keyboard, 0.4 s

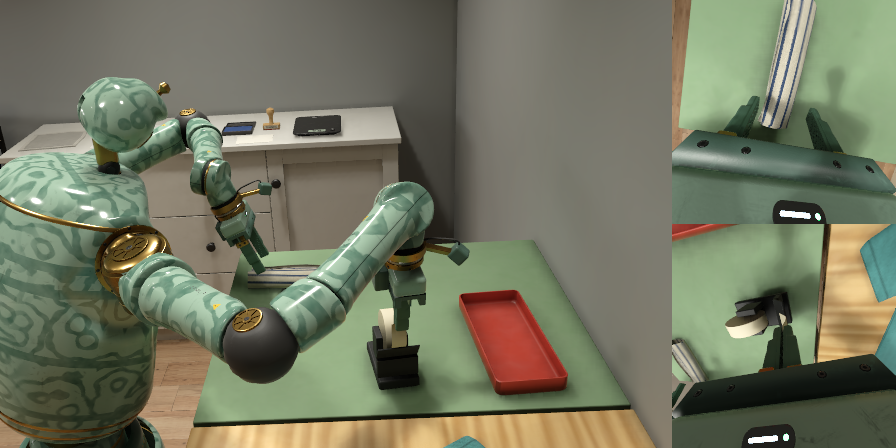R 71 600 950, -2 99 15, 14 15 -98, 1. L -198 671 1333, 40 92 0, 0 0 -100, 66. Base. Camera 738, -2 41 91, 100 5 0

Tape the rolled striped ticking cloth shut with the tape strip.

R> a4 r28 w25 k8 l1 x1
